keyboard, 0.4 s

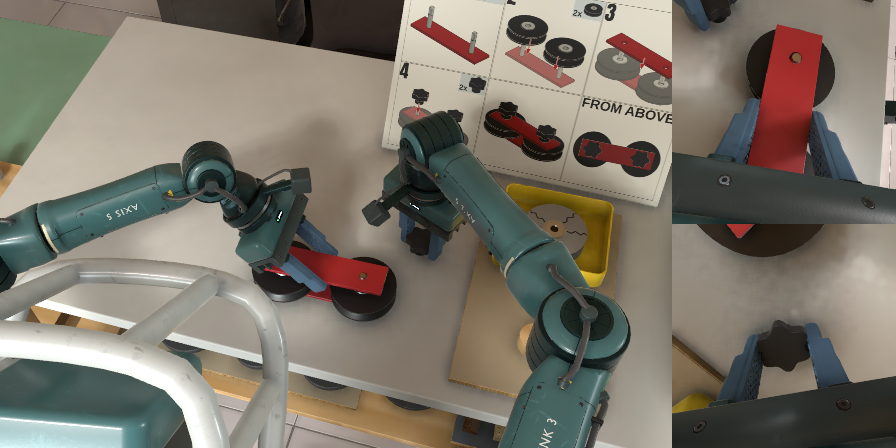R 90 904 644, -1 100 1, -75 -1 66, 38. L -49 875 585, 62 76 -17, -28 1 -96, 44. Camera 922, -3 80 60, 100 3 0

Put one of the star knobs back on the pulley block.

R> x8 L> d1 f8 x9
